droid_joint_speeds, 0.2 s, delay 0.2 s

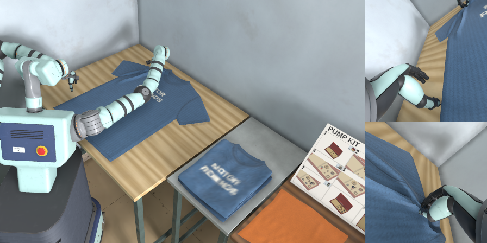R joints 91 67 -23 42 103 -93 -1, 748 -475 19, 0 0 -100, 95 31 0, 1, tips 13 35 103, 18 48 105, 2 49 105. L joints 154 36 -87 112 123 -105 143, 465 -73 92, 0 0 -100, -100 -3 0, 50, tips 13 -8 105, 18 -71 106, 4 -70 105. Torso joints 40. Base. Camera -887 -623 1174, 72 -2 -69, 2 -100 5

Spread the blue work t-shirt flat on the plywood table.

[-0.06, 0.18, 0.02, 0.47, 0.15, -0.21, 0.45, 1.00, 0.000, 0.000, 0.000, 0.000, 0.000, 0.000, 0.000, 0.000, 0.000, 0.00, 0.00, 0.00, 0.00, 0.00, 0.00, 0.00, 0.38, 0.000, 0.000, 0.000, 0.000, 0.000, 0.000, 0.000, 0.000, 0.000, 0.000, 0.000, 0.000, 0.00]
